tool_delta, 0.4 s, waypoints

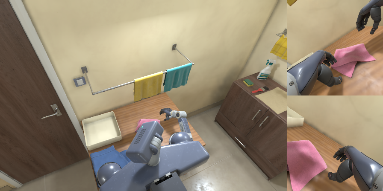R 179 1264 952, -27 96 11, -48 -23 85, 53, tips 15 13 124, 21 80 126, 4 80 125, -13 81 122, -28 83 109. L 8 1282 780, 9 95 30, 29 26 -92, 53, tips 15 -13 125, 21 -80 125, 4 -81 125, -12 -81 122, -28 -82 109. Base. Camera 2159, 0 72 70, 100 0 0

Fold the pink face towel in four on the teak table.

R499503488501501492499t500499500i500500500m500500500r500500500l500500500 L500500500500500500499t500500500i500501500m500500500r500500500l500500500 B500500500
